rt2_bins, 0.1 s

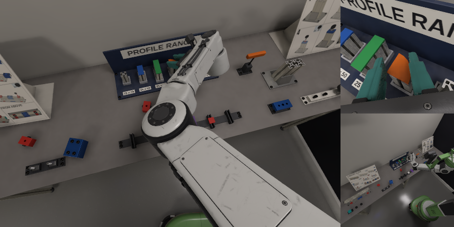R 963 160 98, 53 62 -57, 76 -65 0, 36. Base. Camera 498 193 653, 36 -1 -93, -4 -100 0

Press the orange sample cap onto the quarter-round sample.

0 128 128 127 128 128 128 187 128 128 128
